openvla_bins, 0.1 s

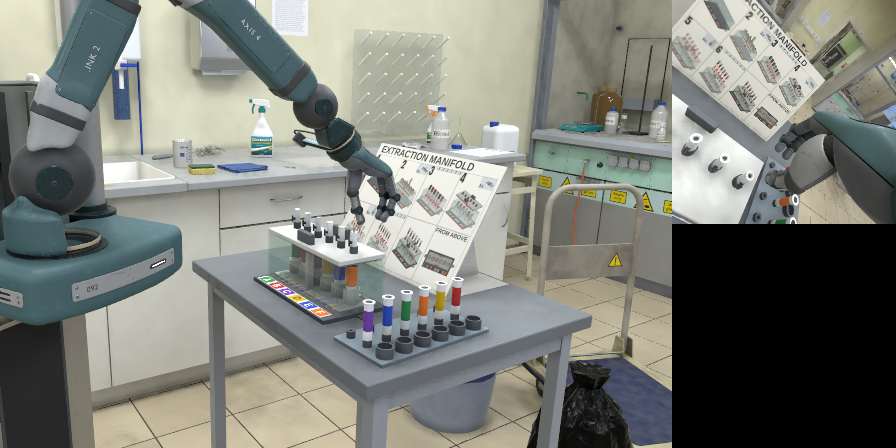R 66 -16 1179, 4 97 23, 88 -14 46, 29, tips 15 25 125, 24 69 125, 6 68 125. Base. Camera 464, 3 -97 -25

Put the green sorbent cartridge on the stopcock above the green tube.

135 132 117 132 140 133 77 128 128 128 128 128 128 128 128 128 128 128 128
